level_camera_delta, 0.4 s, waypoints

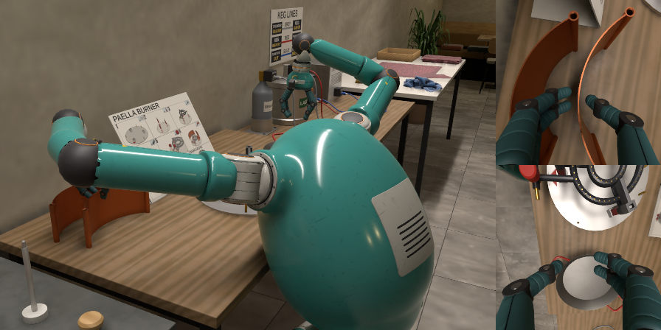R 174 413 1634, -4 100 1, -91 -4 42, 45, tips 0 -32 146, 12 31 146, -12 31 147. L -407 545 1243, 13 94 32, 93 0 -37, 20, tips 0 19 146, 12 -18 147, -12 -18 146. Base. Camera 650, 0 34 94, 100 -1 0

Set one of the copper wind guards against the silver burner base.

R500500500500500500501t500500500i500500500m500501500 L500503500500500500492t500495500i500505500m500504500 B500500500
